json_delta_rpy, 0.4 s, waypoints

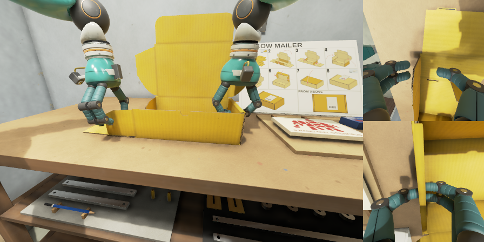R 566 -57 35, 2 4 -100, -3 100 4, 4, tips 0 -13 129, 12 8 130, -12 8 130. L 482 237 33, -11 -14 -98, 99 2 -11, 47, tips 0 33 130, 12 -32 130, -12 -32 130. Base. Head 10 20. Camera 187 16 156, 93 16 -34, 17 -99 0

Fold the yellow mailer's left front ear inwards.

{"right": {"position": {"x": -0.9, "y": -0.2, "z": -8.8}, "rotation": {"roll": -0.1, "pitch": 0.4, "yaw": 0.1}, "grip": 0.00, "thumb": {"thumb_x": 0.0, "thumb_y": 18.8, "thumb_z": -13.5}, "index": {"index_x": 0.0, "index_y": -15.5, "index_z": -8.8}, "middle": {"middle_x": 0.0, "middle_y": -15.8, "middle_z": -9.7}}, "left": {"position": {"x": 47.7, "y": -27.8, "z": 0.2}, "rotation": {"roll": 0.0, "pitch": -0.1, "yaw": -1.5}, "grip": 0.38, "thumb": {"thumb_x": 0.0, "thumb_y": 0.0, "thumb_z": -0.1}, "index": {"index_x": 0.0, "index_y": 0.4, "index_z": 0.5}, "middle": {"middle_x": 0.0, "middle_y": 0.4, "middle_z": 0.5}}, "base": {"forward": -0.1, "left": 0.2, "turn_left": 0.0}}
